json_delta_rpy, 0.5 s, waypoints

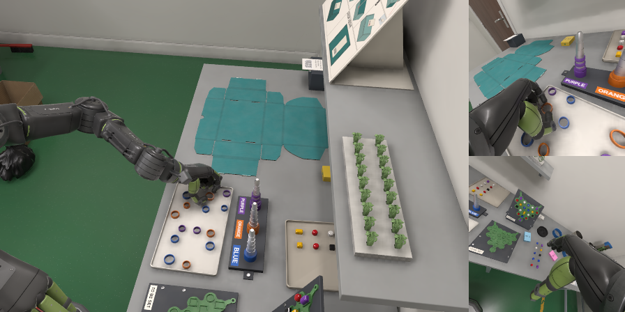R 445 -102 334, 0 0 -100, 100 0 0, 96, tips 15 -12 123, 21 106 124, 4 106 125, -13 107 122, -28 104 102. L 500 435 8, 35 -5 -94, -41 -91 -10, 11, tips 18 -28 106, 18 -64 108, 7 -43 71, -10 -40 64, -21 -39 57. Base. Camera 787 -288 913, -21 69 -69, 95 30 1

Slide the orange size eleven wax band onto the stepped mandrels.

{"right": {"position": {"x": 0.2, "y": 0.1, "z": -0.1}}, "left": {"position": {"x": 40.4, "y": -20.7, "z": 64.5}, "rotation": {"roll": -0.2, "pitch": 0.1, "yaw": 6.6}, "grip": 0.08, "thumb": {"thumb_x": -0.7, "thumb_y": -1.3, "thumb_z": -0.8}, "index": {"index_x": 0.7, "index_y": 3.2, "index_z": -1.0}, "middle": {"middle_x": 0.0, "middle_y": 0.0, "middle_z": -3.0}, "ring": {"ring_x": 0.0, "ring_y": -1.0, "ring_z": -2.0}, "little": {"little_x": 0.5, "little_y": 0.6, "little_z": -1.3}}, "base": {"forward": 0.0, "left": -0.1, "turn_left": 0.0}}
